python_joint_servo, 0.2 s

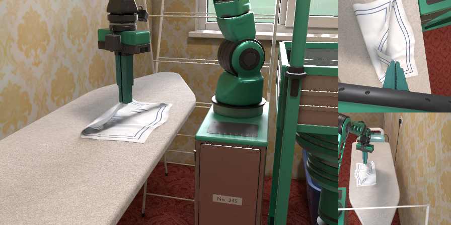R joints -30 13 35 117 13 52 -13, 505 341 916, 0 0 -100, -92 38 0, 2. Camera 172 1146 1171, 25 -91 -32, -96 -26 0
arm.servo_j([-0.528, 0.219, 0.612, 2.042, 0.227, 0.906, -0.229])
arm.gripper.move(0.002)

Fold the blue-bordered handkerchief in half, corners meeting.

arm.servo_j([-0.574, 0.217, 0.669, 2.072, 0.239, 0.883, -0.007])
arm.gripper.move(0.005)
